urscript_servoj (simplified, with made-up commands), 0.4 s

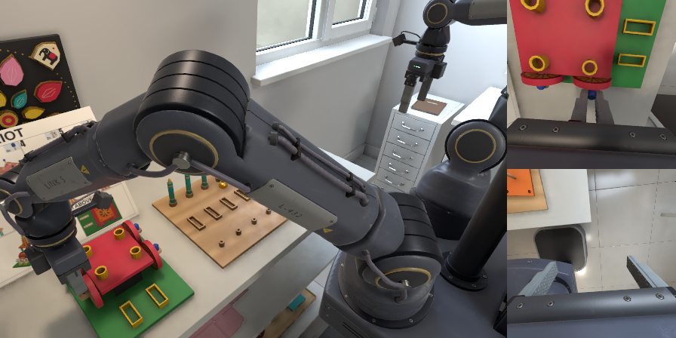R joints -5 -20 -10 121 -24 78 0, 251 -319 263, 0 0 -100, 0 -100 0, 110. L joints 42 36 7 74 -23 60 -116, 451 540 89, 0 0 -100, -100 0 0, 11. Torso joints 486. Base. Camera -23 580 600, 57 -59 -57, -71 -71 3
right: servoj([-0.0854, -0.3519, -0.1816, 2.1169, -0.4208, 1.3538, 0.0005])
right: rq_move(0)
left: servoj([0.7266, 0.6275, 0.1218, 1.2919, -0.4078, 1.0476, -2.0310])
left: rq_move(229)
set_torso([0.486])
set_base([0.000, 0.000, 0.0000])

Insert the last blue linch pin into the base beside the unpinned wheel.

left: servoj([0.7304, 0.6386, 0.1195, 1.2971, -0.4102, 1.0302, -2.0303])
left: rq_move(255)
set_base([0.000, 0.000, 0.0003])
